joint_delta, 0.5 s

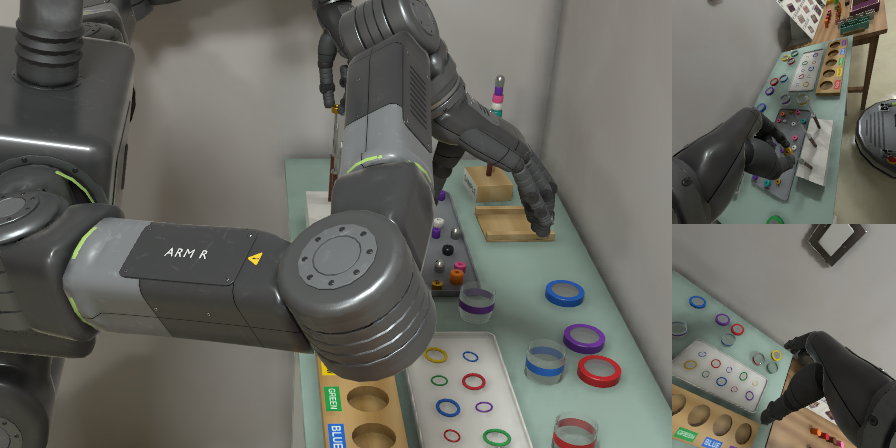R joints 112 35 -72 114 -106 101 -106, 471 -98 1055, 0 0 -100, 100 0 0, 96, tips 15 -12 123, 21 106 124, 4 106 125, -13 107 122, -28 104 102. L joints 109 93 -86 104 123 -80 -35, 370 405 963, -13 -11 -99, -64 77 0, 4, tips 15 -33 124, 16 -59 126, 6 -44 72, -10 -41 63, -22 -39 58. Torso joints 203. Base. Camera 235 -1071 1584, 8 87 -48, 100 -7 4

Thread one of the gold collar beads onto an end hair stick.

L443518456518491583446497t500498499i500502500m500500500r500500500l500500500 B500500500
